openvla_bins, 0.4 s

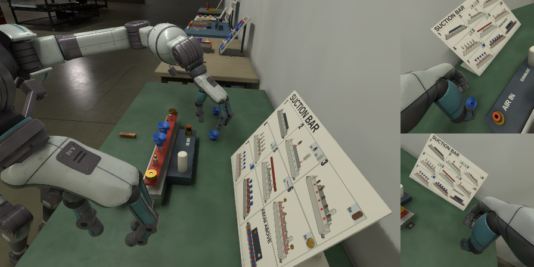R -131 144 344, -5 84 54, 100 7 -2, 38, tips 21 29 153, 34 87 155, 9 87 154. L 40 -47 829, -5 83 55, -89 -29 34, 53, tips 21 -21 153, 34 -95 155, 9 -95 154. Base. Camera 497, 5 -84 -54

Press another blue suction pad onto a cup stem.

128 128 128 128 128 128 81 128 128 128 128 128 128 128 128 128 135 137 140 128 146 142 115 128 128 128 128 128 128 128 128 128 128 128 128
